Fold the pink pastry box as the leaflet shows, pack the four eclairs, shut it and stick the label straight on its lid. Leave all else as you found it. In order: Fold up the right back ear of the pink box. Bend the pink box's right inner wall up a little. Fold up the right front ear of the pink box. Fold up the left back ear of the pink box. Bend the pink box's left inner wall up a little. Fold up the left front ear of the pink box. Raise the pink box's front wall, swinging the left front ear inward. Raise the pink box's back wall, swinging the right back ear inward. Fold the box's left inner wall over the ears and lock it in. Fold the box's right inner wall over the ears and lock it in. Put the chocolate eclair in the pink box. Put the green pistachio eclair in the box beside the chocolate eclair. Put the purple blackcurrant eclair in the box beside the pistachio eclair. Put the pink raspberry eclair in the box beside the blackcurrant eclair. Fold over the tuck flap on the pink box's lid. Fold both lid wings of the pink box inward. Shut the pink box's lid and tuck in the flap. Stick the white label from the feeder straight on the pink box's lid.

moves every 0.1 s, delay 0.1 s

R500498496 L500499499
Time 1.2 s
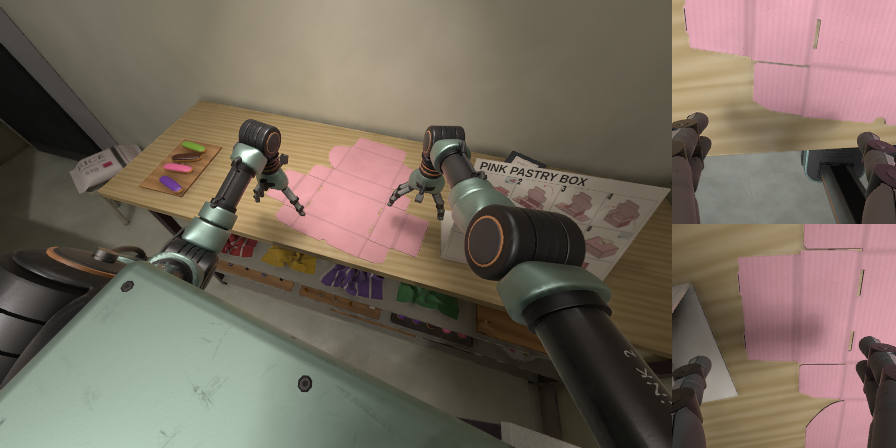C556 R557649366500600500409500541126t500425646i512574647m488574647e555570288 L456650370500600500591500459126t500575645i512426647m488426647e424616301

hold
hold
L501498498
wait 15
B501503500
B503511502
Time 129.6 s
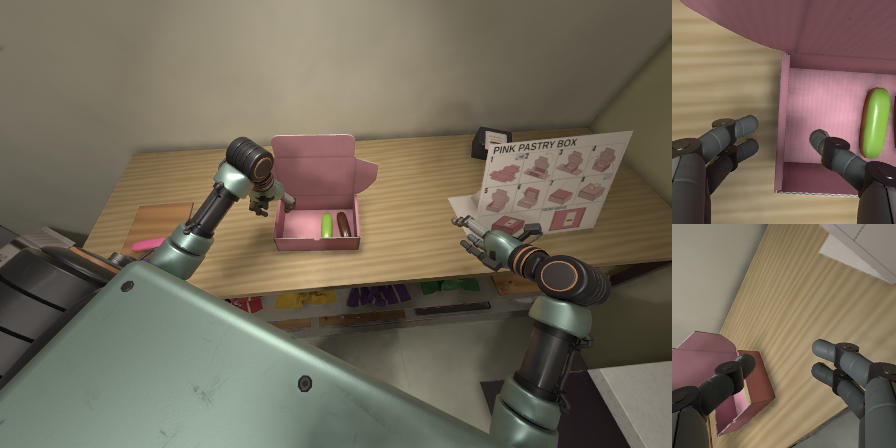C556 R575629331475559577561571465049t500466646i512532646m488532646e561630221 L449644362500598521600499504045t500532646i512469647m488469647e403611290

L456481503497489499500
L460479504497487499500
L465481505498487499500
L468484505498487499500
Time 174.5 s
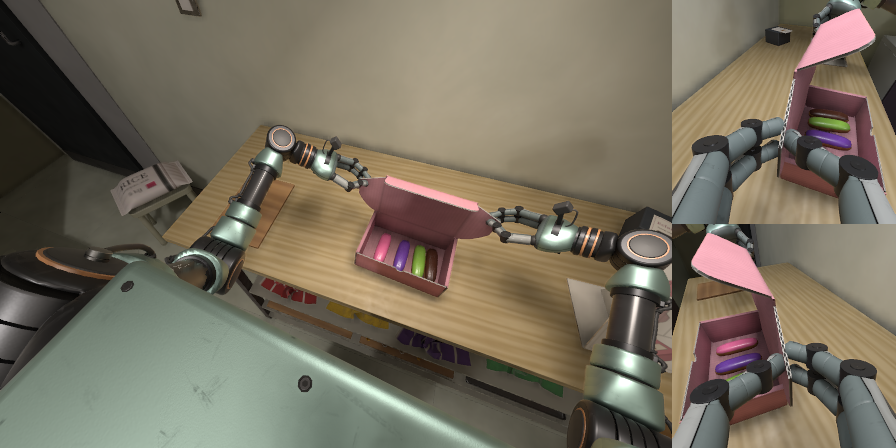C556 R591625335436542564571499571000t500494643i512508645m488509645e593619227 L516625369591542494493500400000t500506643i512493645m488491646e433620299

R487499493500520501500 L503499486500480500500i500512495m500517492
R486499493501520500500 L504499485500480499500
R485499494501520501500 L506499485500480498500
R483499495501520501500 L508500484500480499500
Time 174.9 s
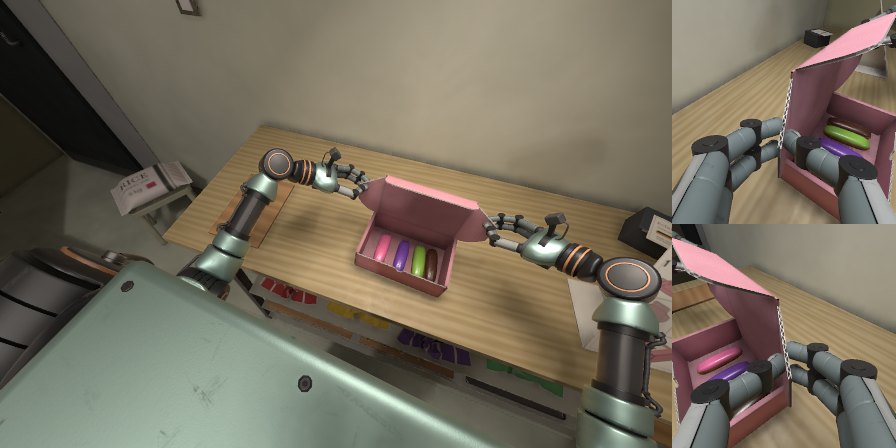C556 R588625333457542580588499548000t500495643i512509645m488509645e585624213 L517625365589542521522501403000t500506643i512492645m488492646e429625284

R480500497501520500500t500514493i500485494m500485493 L511500484500480499500
R478501498502518500500 L513501483501482499500t500485492i500514494
R477502498503515500500 L514502482502485498500
R477504498505510498500t500516491i500484493m500488495 L514504481505490497500t500484491i500515493m500514493
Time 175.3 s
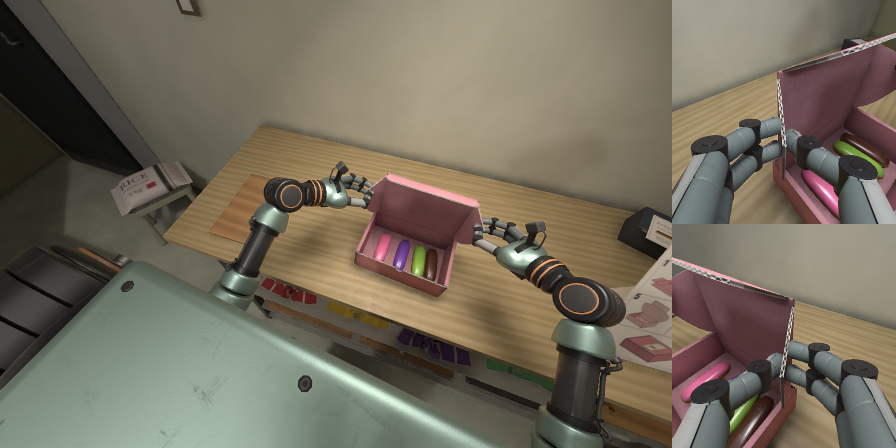C556 R581624332480539590598499522000t500493644i512510646m488507644e563630210 L520625359580539544548501412000t500507644i512491645m488493645e442631264

R476507496508506497500 L513507480508495495500
R479512490513502494500t500517490i500483493m500490495 L506512479512499494500t500482490m500512494
R482516485516499492500m500488494 L500516478516501493500
R485519483516497492500 L497519479517502493500
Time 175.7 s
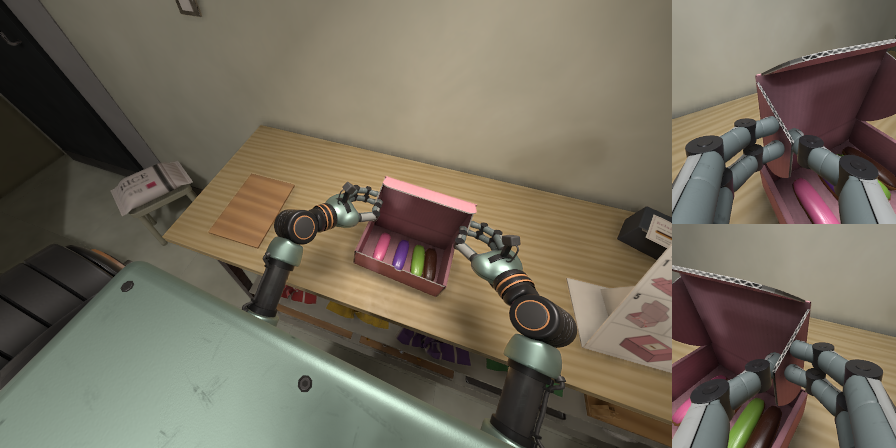C556 R574627328492525596599490511002t500492645i512514646m488508645e544630200 L522627352579526556556509418002t500509645i512487645m488493645e447629244

R488521485514497493500 L497521481516503494500
R490523488512497493500 L497522484514503495500
R491525489511497493500 L498524486512503496500
R492526491510497494500 L499525487511502497500
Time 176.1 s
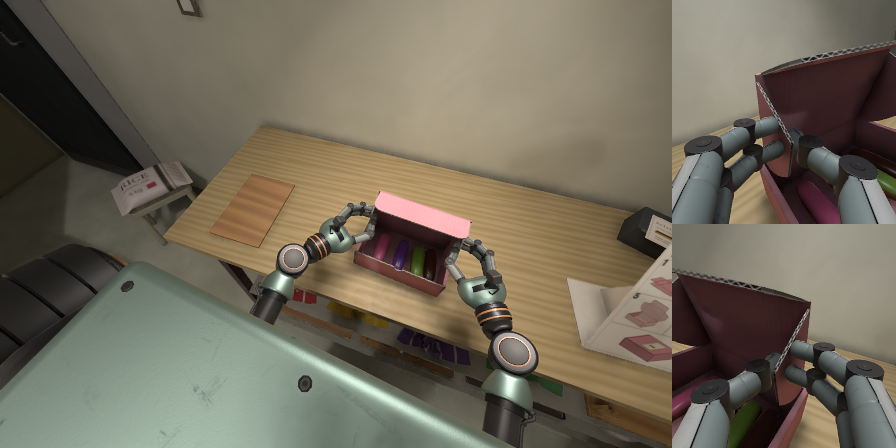C556 R571632323494506600598480507002t500492645i512514646m488508645e541628193 L520632346579506561559520421002t500509645i512487645m488493645e443627238

R494528492510497494500 L498526489512502497500
R495529492510497494500 L498528490511502497500
R496530492509498494500 L497529492510502497500
R497529493507499495500t500513493i500486495m500490496 L498527493509502498500t500485492i500514495m500511495
